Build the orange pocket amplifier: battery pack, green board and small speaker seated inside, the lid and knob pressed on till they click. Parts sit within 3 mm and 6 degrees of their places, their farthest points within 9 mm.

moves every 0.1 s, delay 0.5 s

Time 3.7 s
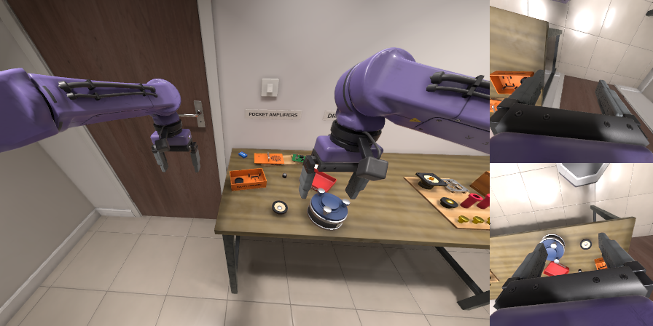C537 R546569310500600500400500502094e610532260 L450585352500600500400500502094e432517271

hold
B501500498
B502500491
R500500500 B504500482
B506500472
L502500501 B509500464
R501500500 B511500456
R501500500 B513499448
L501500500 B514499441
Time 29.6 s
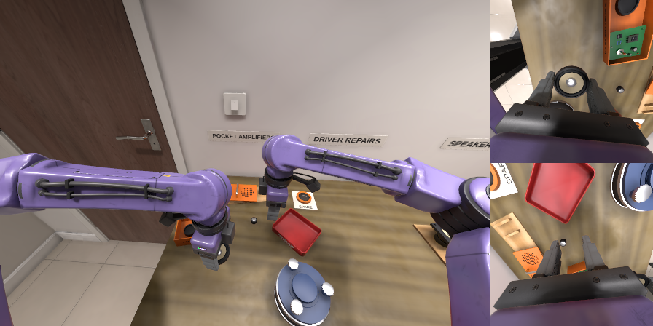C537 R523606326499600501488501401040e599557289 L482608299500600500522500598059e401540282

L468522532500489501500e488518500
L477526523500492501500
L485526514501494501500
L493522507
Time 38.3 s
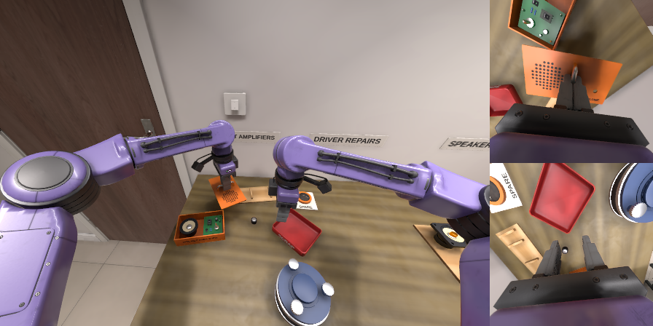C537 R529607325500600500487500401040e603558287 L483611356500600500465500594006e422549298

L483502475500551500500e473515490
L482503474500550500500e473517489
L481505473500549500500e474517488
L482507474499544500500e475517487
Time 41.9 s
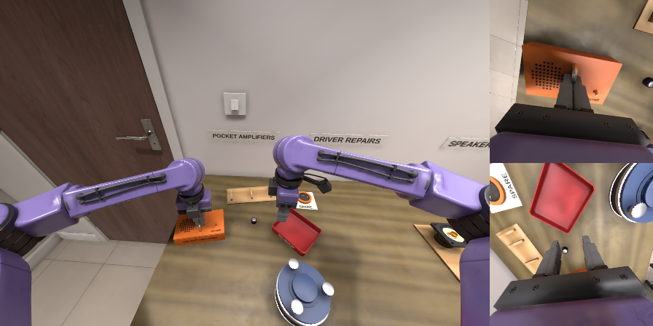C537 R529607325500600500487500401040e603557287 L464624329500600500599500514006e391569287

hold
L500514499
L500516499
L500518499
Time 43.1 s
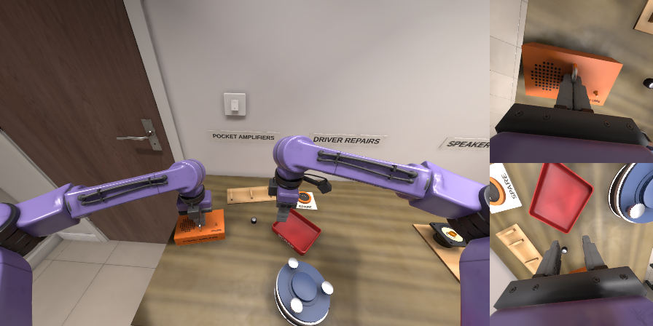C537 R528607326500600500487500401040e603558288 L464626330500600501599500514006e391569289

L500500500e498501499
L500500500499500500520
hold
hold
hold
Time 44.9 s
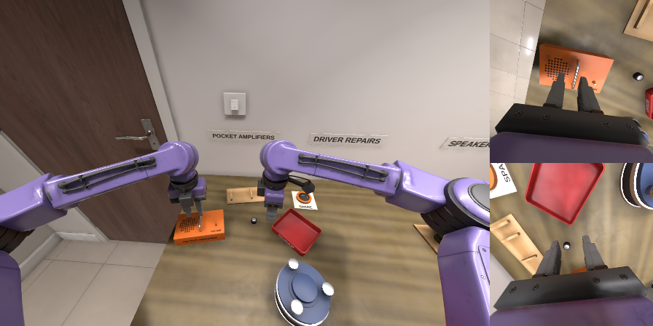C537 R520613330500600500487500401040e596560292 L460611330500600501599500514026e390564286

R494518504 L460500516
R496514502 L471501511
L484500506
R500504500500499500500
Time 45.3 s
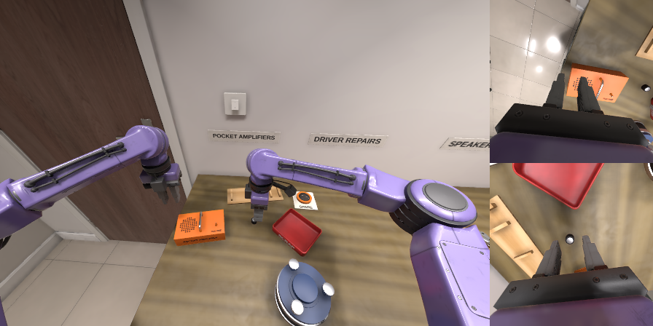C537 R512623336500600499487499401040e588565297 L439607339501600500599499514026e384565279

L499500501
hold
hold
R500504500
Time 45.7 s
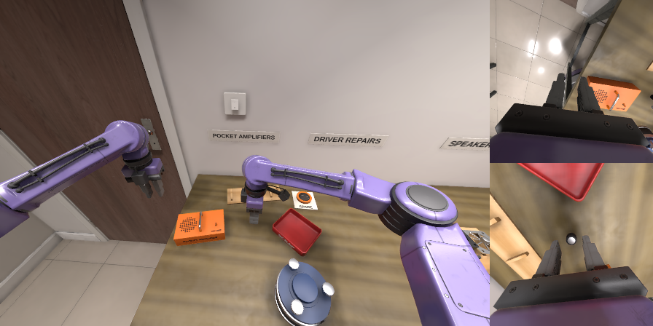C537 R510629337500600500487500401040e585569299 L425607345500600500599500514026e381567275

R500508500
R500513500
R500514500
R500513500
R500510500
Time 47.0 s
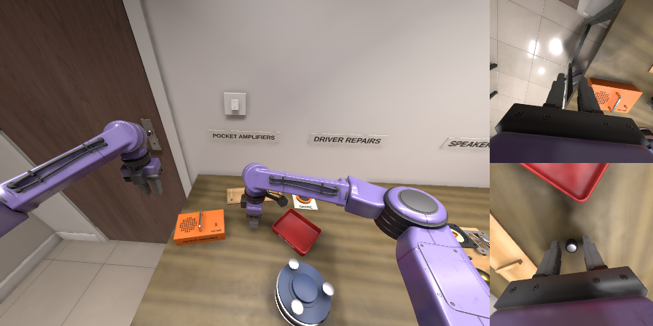C537 R510636337500600500488500401040e584573300 L424607345500600500599500514026e380567275

hold
R500495500
R500488500
R500479500
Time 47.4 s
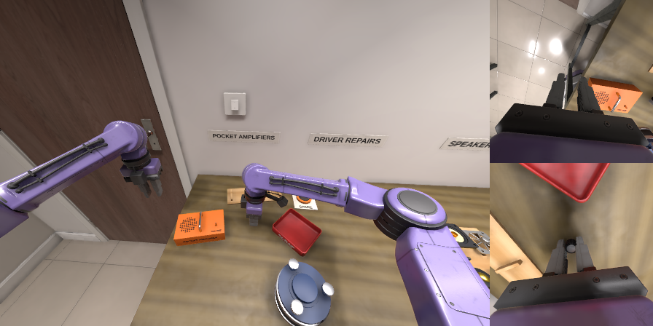C537 R510636337500600500488500401019e584574300 L424607345500600500599500514026e380567275

R500471499
R497462498
R491456497e493477498
R476455492500500500500e480477501
R459460487
R445473483
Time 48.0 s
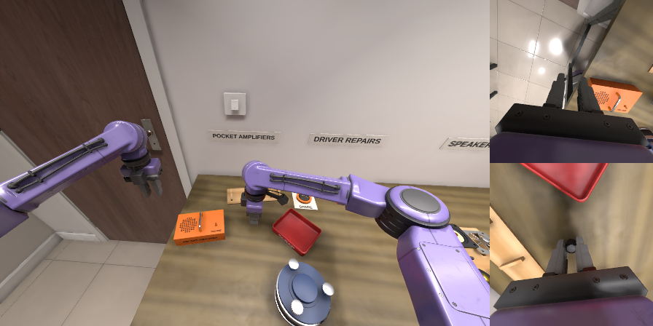C537 R510632337500600500488500401019e584571300 L424607345500600500599500514026e380567275

R438487481e448488504
R441501481e451498503
R450510484e458505502
R465515489e470509502
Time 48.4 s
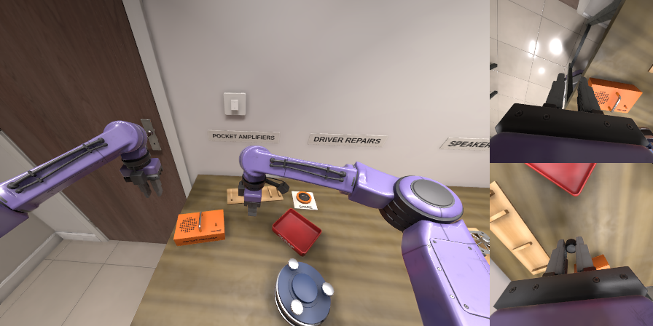C537 R506618336500600500488500401019e582563299 L424607345500600500599500514026e380567275

R479517493
R491512497
hold
R500502500
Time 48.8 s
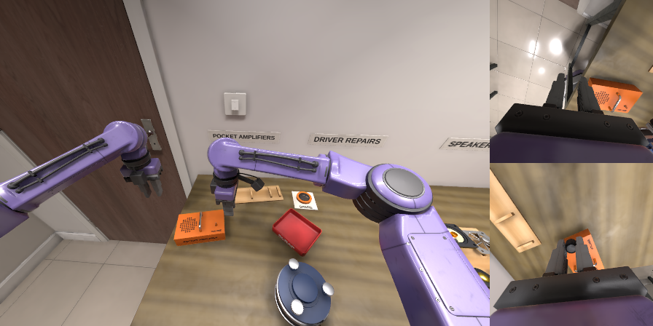C537 R487611330501600500488500401019e565558301 L424607345500600500599500514026e381567275

hold
hold
hold
R501502500
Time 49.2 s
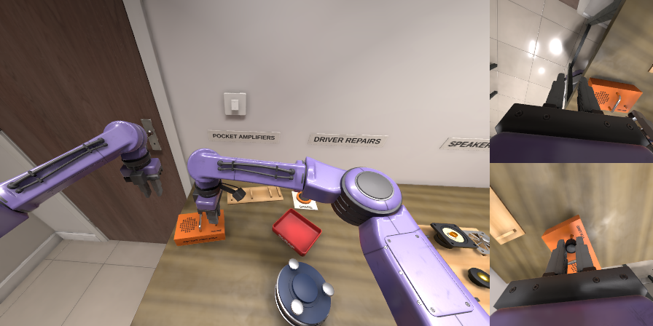C537 R477617327500600500488500401019e557561301 L424607345500600500599500514026e380567275

R501504499
R501506500
R500506500
R500507500
R500507500
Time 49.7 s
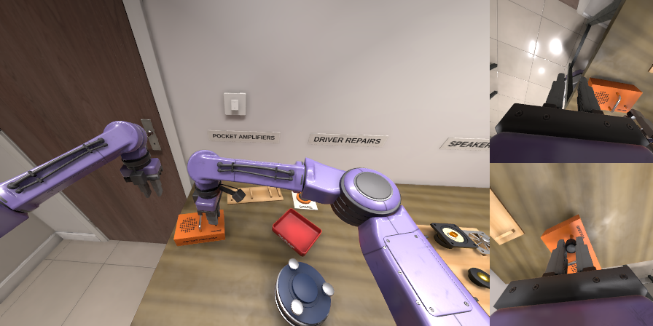C537 R477617327500600500488500401019e557561301 L424607345500600500599500514026e380567275

R501507500
R501506500
R500506500
R500506500
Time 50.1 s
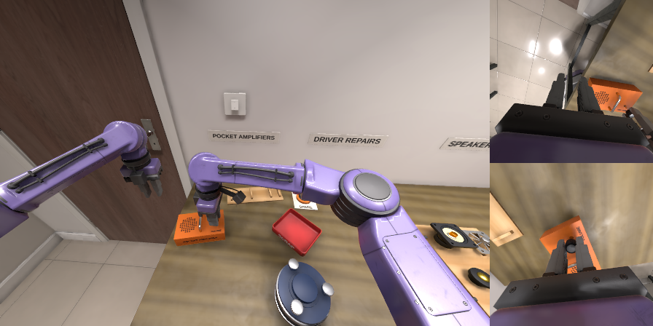C537 R477619327500600500488500401019e557562301 L424607345500600500599500514026e380567275

R500507500
R500506500
R500504500
R500502500
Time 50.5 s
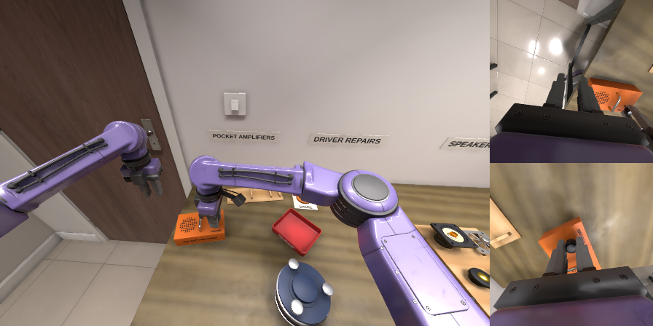C537 R477622327500600500488500401019e557563302 L424607345500600500599500514026e380567275

hold
hold
R500503500
R500506500
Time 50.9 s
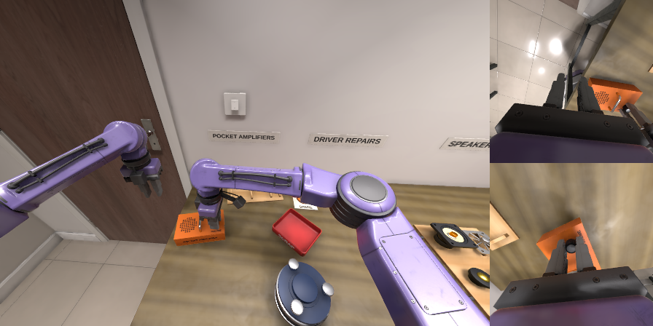C537 R477624327500600500488500401019e557564302 L424607345500600500599500514026e380567275

R500509500
R500511500
R500514500
R500516500
R500517500e500511502
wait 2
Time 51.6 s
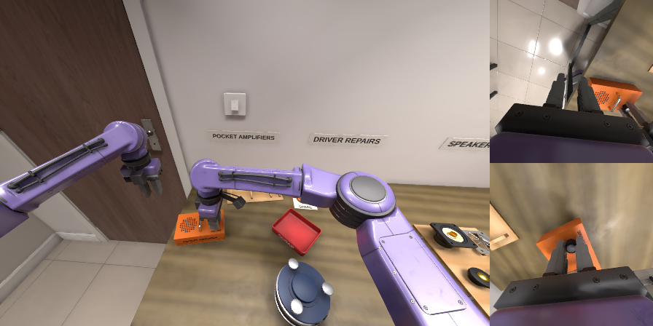C537 R477624328500600500488500401019e557564302 L424607345500600500599500514026e380567276

hold
hold
R500506500
R500501500
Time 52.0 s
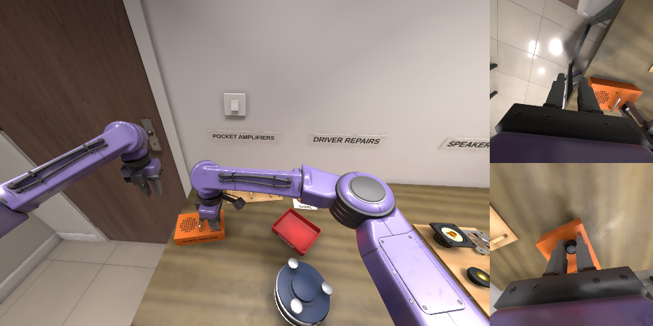C537 R477625328499600501488501401020e557565303 L424607346500600501599500514026e380567276

R500500500
R500500500500500500510
hold
hold
hold
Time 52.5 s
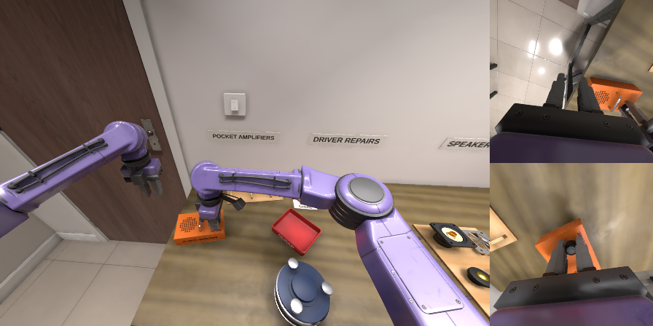C537 R477626328500600501487500401019e557565303 L424607346500600501599500514026e380567276

R500498500
R500491500
R501484500
R500483500
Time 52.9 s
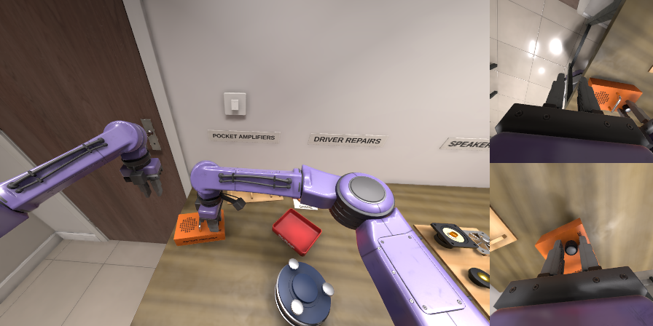C537 R477625327500600500488500401029e557565302 L424607345500600500599500514026e380567275

R500487500e500496499
R500493500
hold
hold
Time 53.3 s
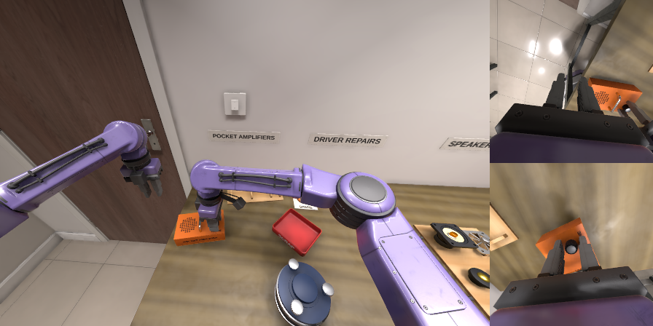C537 R477624327500600500488500401029e557564302 L424607345500600500599500514026e380567275

R500500500500500500471
hold
hold
hold
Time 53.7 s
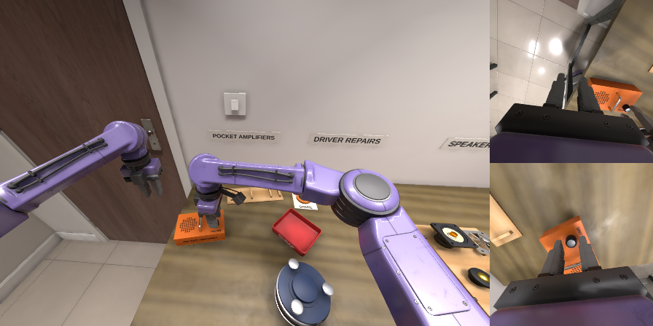C537 R477620327500600500488500401029e557562301 L424607345500600500599500514026e380567275

hold
hold
R501502499
R501505499
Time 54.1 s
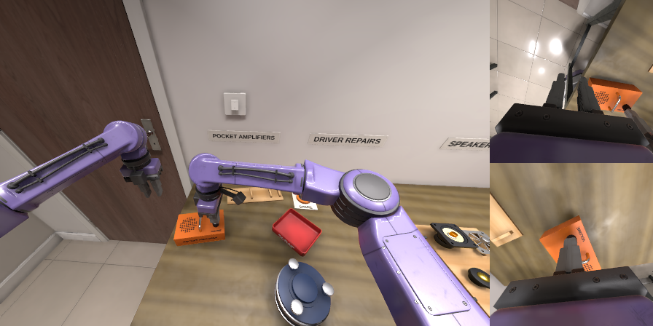C537 R477619327500600500488500401000e557562301 L424607345500600500599500514026e380567275

R500507500
R500507500
R500507500
R500509500
R500512500
R500514500
R500516500
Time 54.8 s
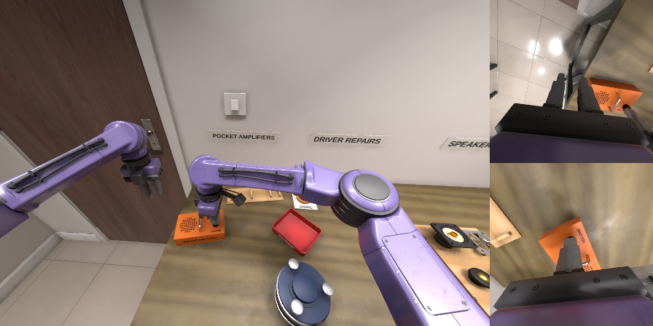C537 R477621327500600500488500401000e557563302 L424607345500600500599500514026e380567275

R500518500
hold
R499519501
hold
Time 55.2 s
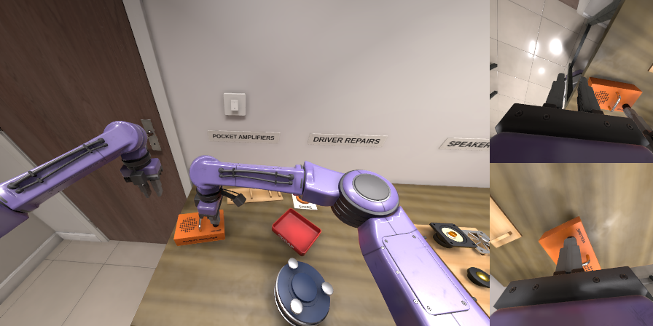C537 R477621328499600501487501401000e557563302 L424607346500600501599500514026e380567276

hold
hold
R499509501
R499502500e500501500
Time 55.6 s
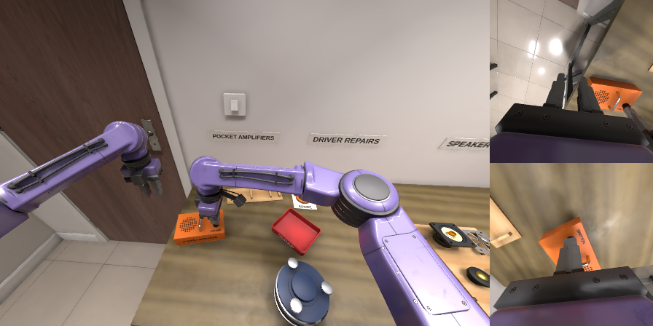C537 R477621328499600501487501401000e557563303 L424607346500600501599500514026e380567276

R499500500e500501500
R500499500e499502501
R500495500
R500489500
R500479500
R500471500
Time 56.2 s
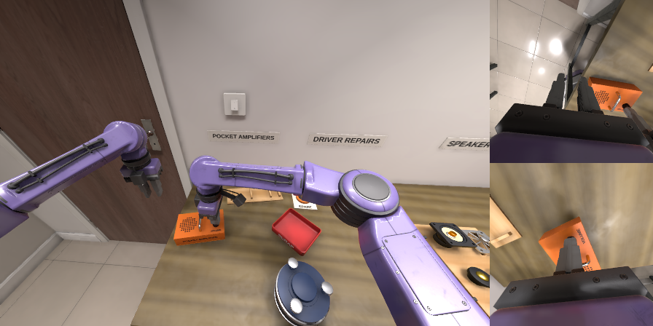C537 R477621328500600501487501401000e557562302 L424607345500600501599500514026e380567276

R501463500e499482495
R504458499500500500540e500480494
R513454499500500500540e508478493
R523454499500500500540e518476492
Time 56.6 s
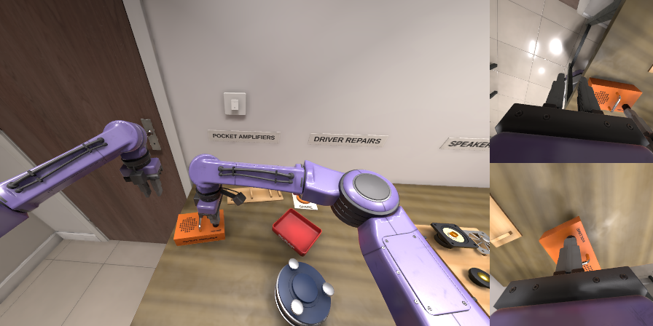C537 R477619327500600500488500401000e557562301 L424607345500600500599500514026e380567275

R534466498500500500523e528482494
R539482498e535490495
R536495498e532497497
R527500499e525500498
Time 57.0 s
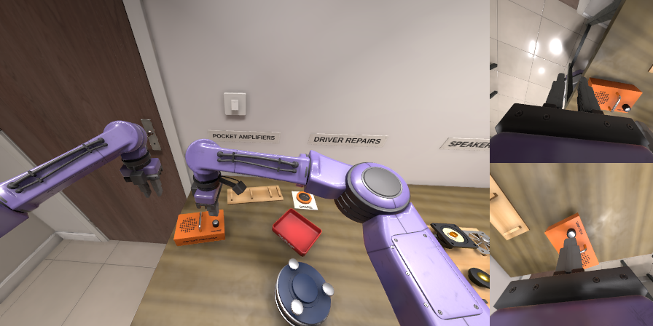C537 R477608327500600500488500401006e557556300 L424607345500600500599500514026e380567275

R515501499
R507501499
hold
hold
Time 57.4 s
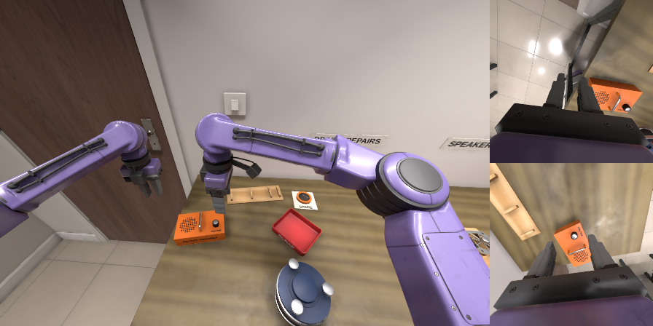C537 R487595327499600501488501401059e566549297 L424607345500600500599500514026e380567275

hold
hold
hold
hold
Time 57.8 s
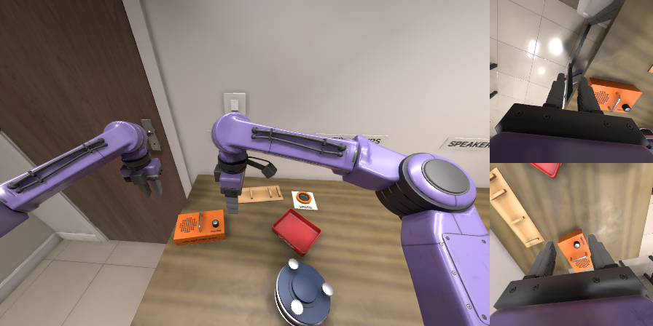C537 R494595326499600501488500401059e573549297 L424607345500600500599500514026e380567275

hold
hold
hold
hold
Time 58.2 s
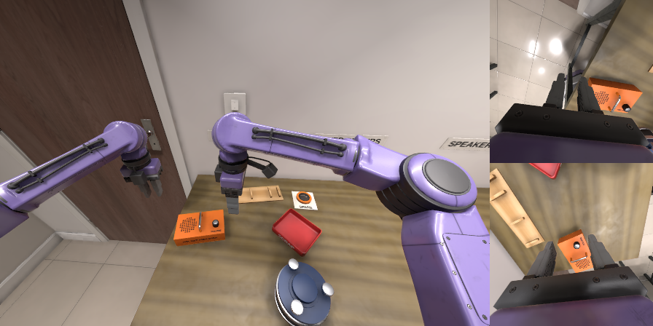C537 R495595326500600500487500401059e573549296 L424607345500600500599500514026e380567275

hold
hold
hold
hold
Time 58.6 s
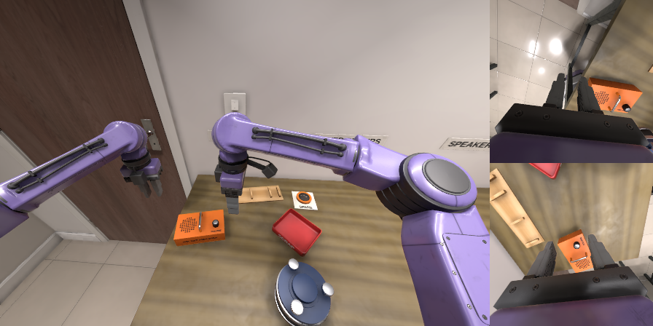C537 R495595326500600500487500401059e573549296 L424607345500600500599500514026e380567275

done
